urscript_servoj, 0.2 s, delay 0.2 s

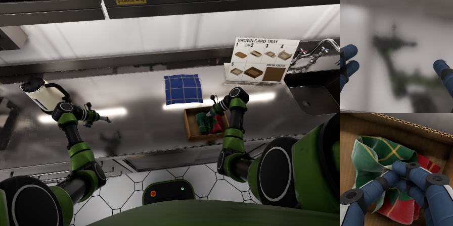R joints 26 10 83 39 -111 48, 514 -330 82, 24 8 -97, 34 -94 1, 0, tips 0 -6 146, 12 3 147, -12 3 147. L joints 25 14 80 41 -101 68, 550 352 92, 17 0 -99, 3 -100 0, 100, tips 0 59 146, 12 -58 147, -12 -58 147. Torso joints 839. Base. Camera 99 -10 927, 48 -7 -88, -15 -99 0
servoj([0.4483, 0.1729, 1.4518, 0.6799, -1.9343, 0.8339]) # right
rq_move(255) # right
set_thumb([0.000, -0.006, 0.146]) # right
set_index([0.012, 0.003, 0.147]) # right
set_middle([-0.012, 0.003, 0.147]) # right
servoj([0.4413, 0.2471, 1.3926, 0.7145, -1.7615, 1.1895]) # left
rq_move(53) # left
set_thumb([0.000, 0.059, 0.146]) # left
set_index([0.012, -0.058, 0.147]) # left
set_middle([-0.012, -0.058, 0.147]) # left
set_torso([0.839])
set_base([0.000, 0.000, 0.0000])

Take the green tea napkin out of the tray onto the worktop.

servoj([0.4466, 0.1660, 1.4751, 0.6977, -1.9303, 0.8704]) # right
set_thumb([0.000, 0.025, 0.125]) # right
set_index([0.012, -0.022, 0.132]) # right
set_middle([-0.012, -0.022, 0.133]) # right
set_base([0.000, 0.000, -0.0001])
